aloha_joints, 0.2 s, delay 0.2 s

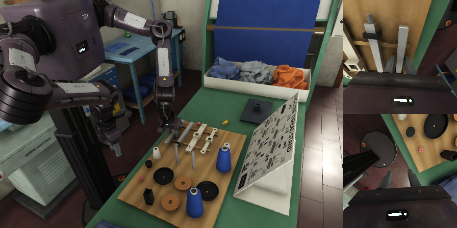R joints 82 47 -125 131 -60 -30 -67, 255 -174 150, 0 0 -100, 81 -59 0, 44. L joints 72 6 -128 75 -61 -15 -117, 412 107 26, 5 25 -97, -98 21 0, 27. Torso joints 919. Base. Camera 709 -718 756, -28 77 -57, 96 28 -9
[1.259, 0.111, -2.234, 1.307, -1.060, -0.265, -2.049, 0.24, 1.434, 0.825, -2.180, 2.278, -1.049, -0.518, -1.167, 0.40, 0.919, 0.000, 0.000, 0.000]

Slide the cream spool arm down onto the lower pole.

[1.261, 0.111, -2.233, 1.310, -1.062, -0.264, -2.047, 0.00, 1.431, 0.820, -2.179, 2.274, -1.049, -0.519, -1.165, 0.40, 0.919, 0.000, 0.000, 0.000]
